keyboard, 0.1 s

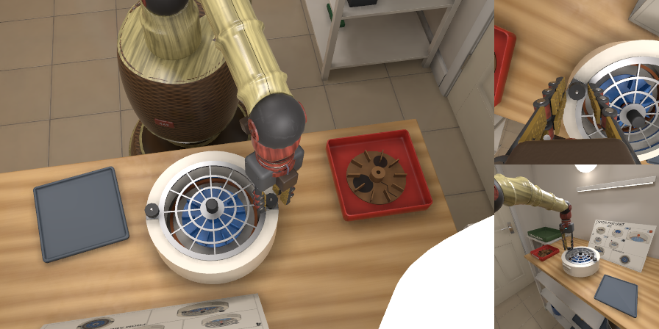R 45 910 408, 1 100 0, -82 1 -57, 36. Camera 1025, 0 88 47, 100 0 0

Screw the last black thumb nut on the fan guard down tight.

> w1 q12
